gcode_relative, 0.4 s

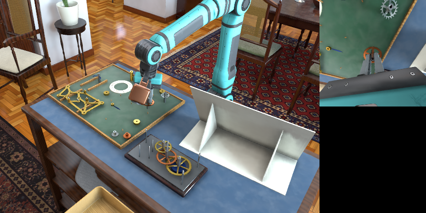R 614 -126 95, 0 0 -100, -46 89 0, 11. Base. Camera 1415 454 820, -66 -43 -61, -56 83 3

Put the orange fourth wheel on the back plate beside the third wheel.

G91 G1 X62.4 Y52.2 Z31.0 A0.0 B0.0 C0.0 S0.0
